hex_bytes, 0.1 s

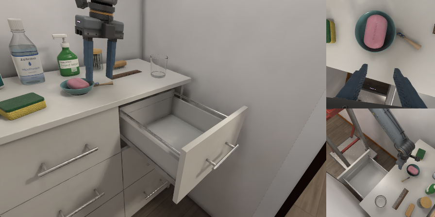R -191 201 548, -12 99 -3, 63 10 77, 61. Camera 492, 4 49 87, 100 -7 0

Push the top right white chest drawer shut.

6E68637FC8647DF7F286D
